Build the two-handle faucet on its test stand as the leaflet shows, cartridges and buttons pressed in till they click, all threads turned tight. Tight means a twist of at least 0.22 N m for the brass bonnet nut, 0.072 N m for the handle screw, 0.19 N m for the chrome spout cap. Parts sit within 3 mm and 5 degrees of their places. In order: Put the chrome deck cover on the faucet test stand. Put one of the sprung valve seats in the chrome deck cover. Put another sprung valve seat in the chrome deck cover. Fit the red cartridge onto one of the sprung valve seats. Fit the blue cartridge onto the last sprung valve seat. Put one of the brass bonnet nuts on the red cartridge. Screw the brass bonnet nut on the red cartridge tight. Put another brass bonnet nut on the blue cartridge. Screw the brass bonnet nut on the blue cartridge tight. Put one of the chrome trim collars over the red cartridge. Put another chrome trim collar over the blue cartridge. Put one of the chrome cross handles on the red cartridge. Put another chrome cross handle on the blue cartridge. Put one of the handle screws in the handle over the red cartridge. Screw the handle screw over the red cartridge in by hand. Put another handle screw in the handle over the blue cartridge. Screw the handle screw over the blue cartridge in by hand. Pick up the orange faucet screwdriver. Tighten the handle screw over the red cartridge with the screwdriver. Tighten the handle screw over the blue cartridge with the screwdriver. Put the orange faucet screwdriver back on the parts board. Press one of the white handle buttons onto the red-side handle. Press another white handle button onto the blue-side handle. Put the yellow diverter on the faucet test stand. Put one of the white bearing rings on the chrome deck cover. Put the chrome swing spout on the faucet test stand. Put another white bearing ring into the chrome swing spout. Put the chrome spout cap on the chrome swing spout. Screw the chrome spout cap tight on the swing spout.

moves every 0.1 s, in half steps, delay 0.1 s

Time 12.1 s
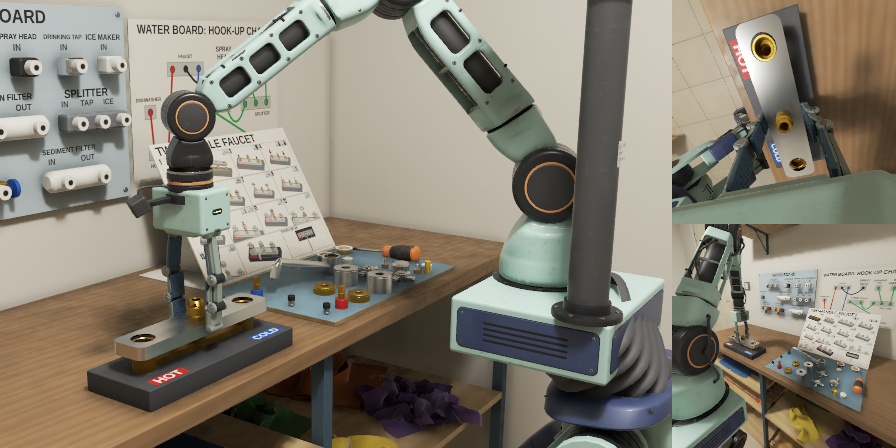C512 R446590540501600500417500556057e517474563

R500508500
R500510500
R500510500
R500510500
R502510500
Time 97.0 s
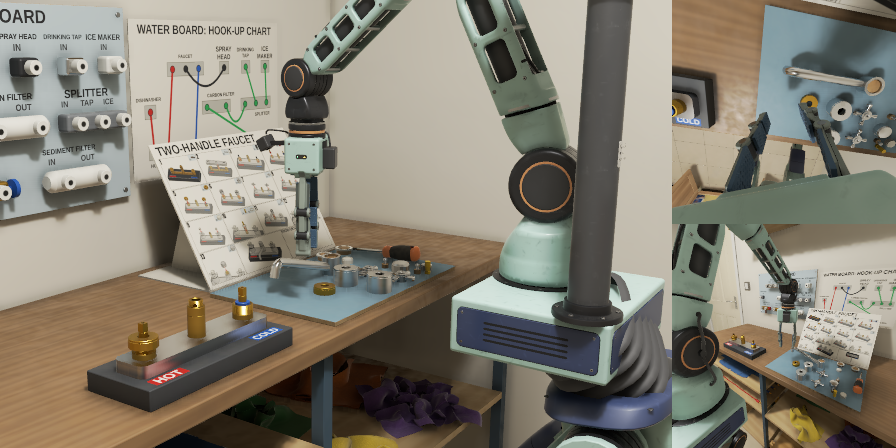C512 R485580616500600499510501599053e541461570

R525556545500468498500e470520529
R512558522
R503534505502500500500
R500510500
hold
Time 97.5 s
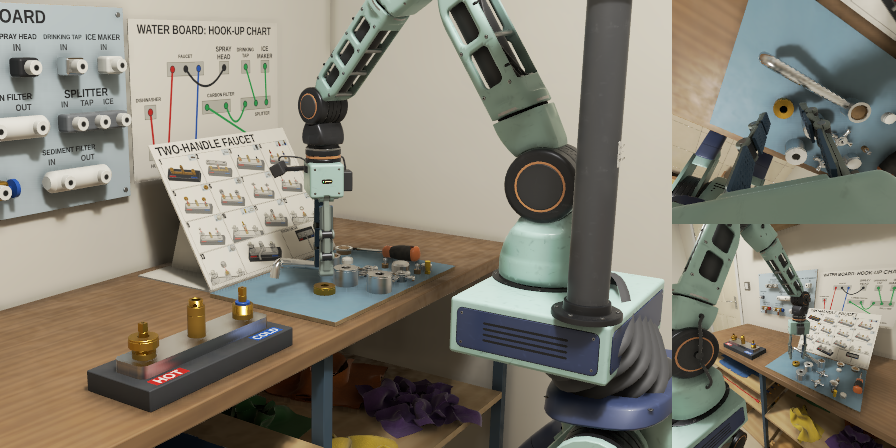C512 R490593626500600500484500599053e535465578

R500500500
R500502500
R502518498
R502536498
R502542498
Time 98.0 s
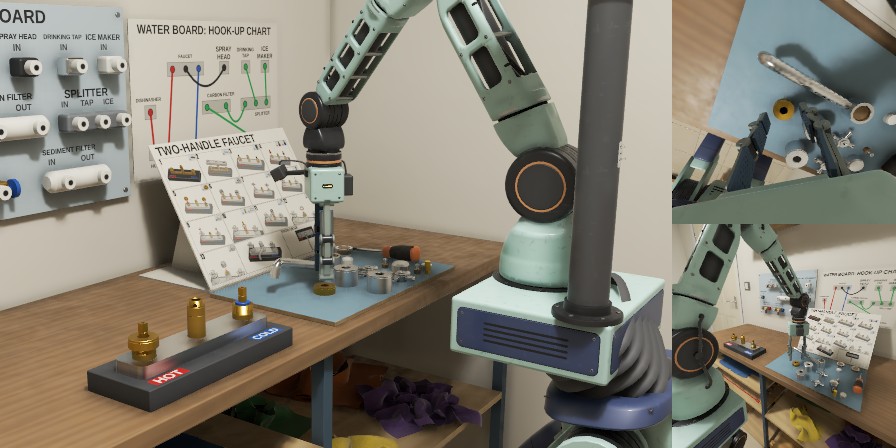C512 R491595626500600500485500599053e535466578

R500536500
R500522500
hold
hold
R500500500500500500460
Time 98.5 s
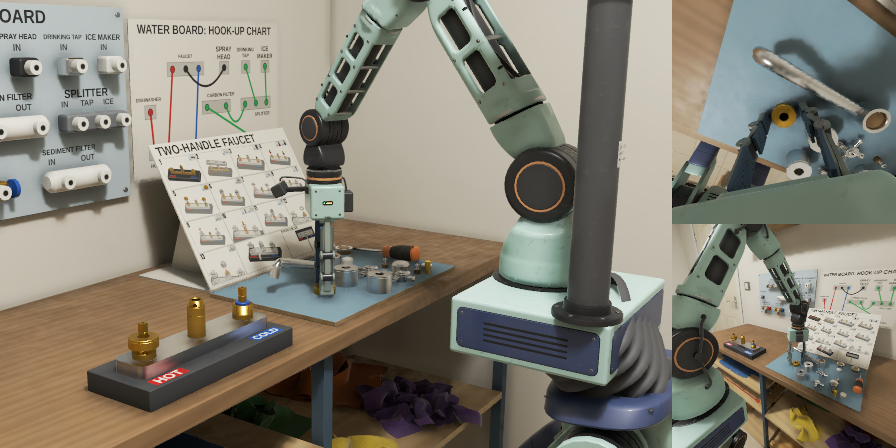C512 R491602626500600500485500599053e531468581

R500500500500500500460
R500500500500500500460
R500500500500500500460
R500500500500500500490
R500500500500500500490
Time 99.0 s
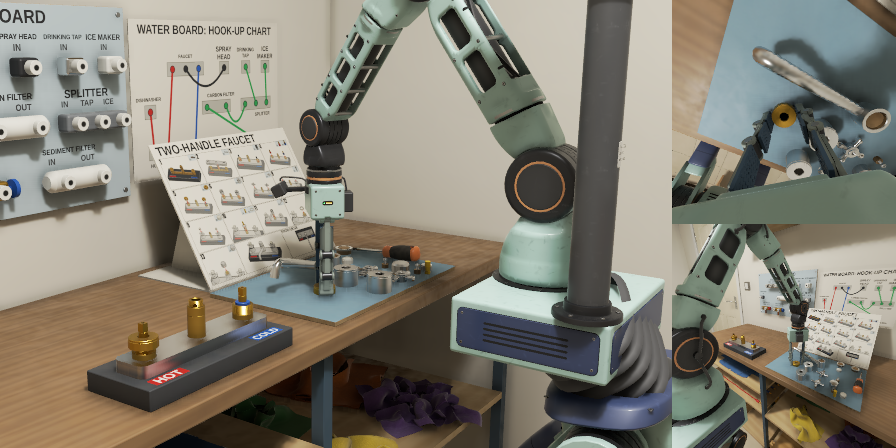C512 R491602626500600500485500599040e531468581

R500500500500500500490
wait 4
R500474498
R497446493500496500500
R492436478500482500500
R484442465500464500500
R478458451500444498500
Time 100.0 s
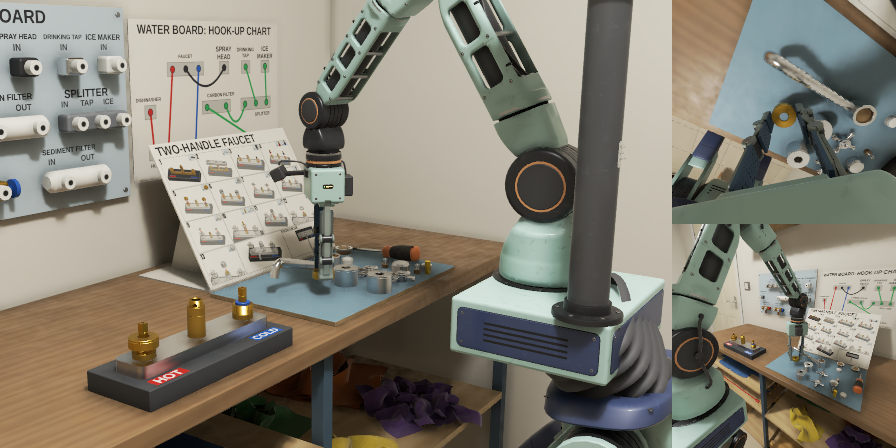C512 R490592624500600500479500598040e536465577

R474472441498432498500
R471482434498428500500
R471484434498430502500
R473486434498430500500
R471484432500428500500
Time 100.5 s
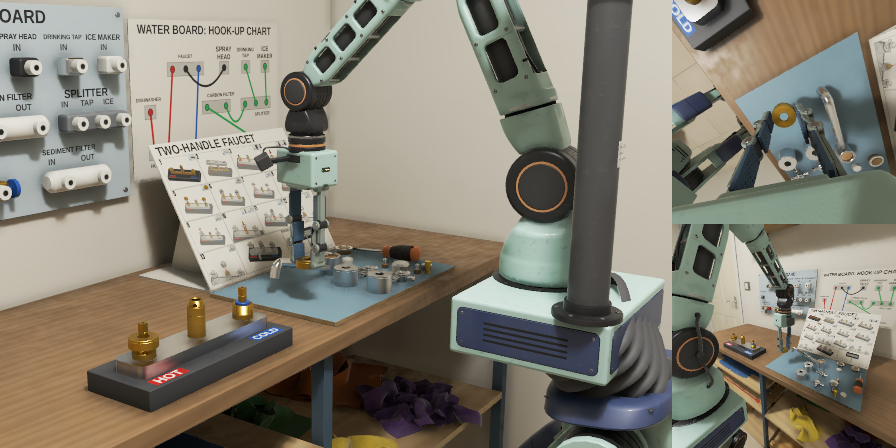C512 R483585608500600500427500568040e542461571

R471484434500428500500
R471486432498430500500
R471486434498430500500
R471484432498430502500
R471484434498430502500
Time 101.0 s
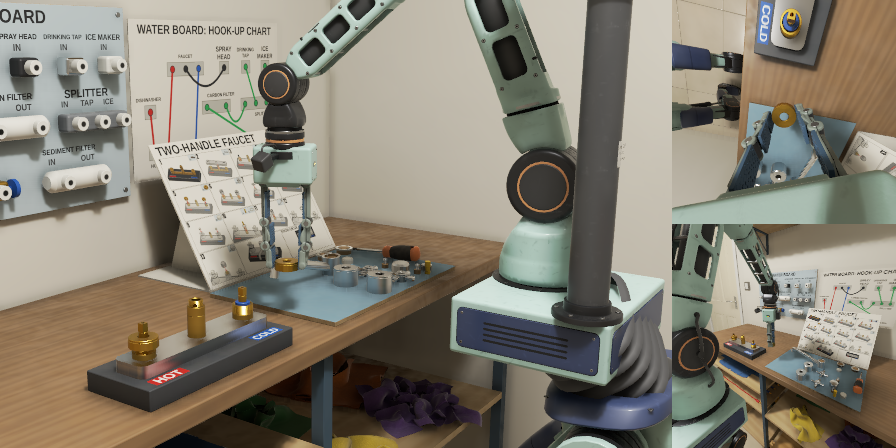C512 R475581590501600501400501506040e543460568

R471484434498428500500
R471486434500428500500
R471486434500430500500
R471484432498428500500e486502487
R473490436498432500500
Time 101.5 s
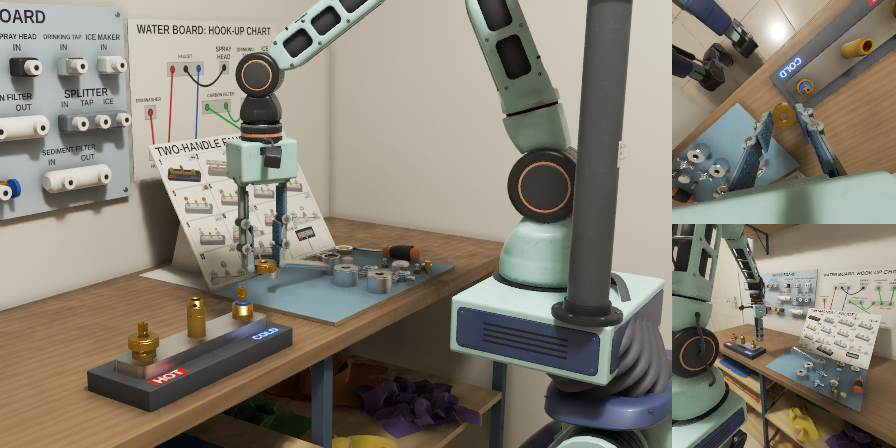C512 R467576571500600501419501442040e541460566

R482506452498450502500
R487520471500470502500
R494518487500486500500
hold
hold
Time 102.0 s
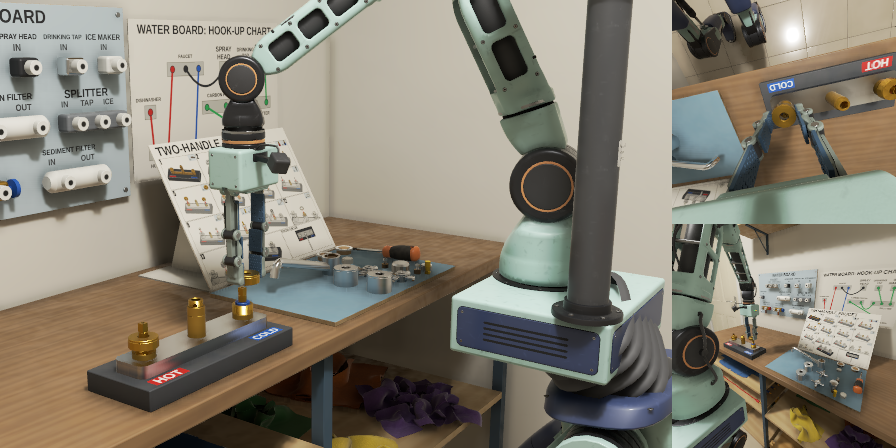C512 R462578560501600500449501414040e536462564

hold
hold
R498500502
R495500503
R493500505498500502500
R495500505
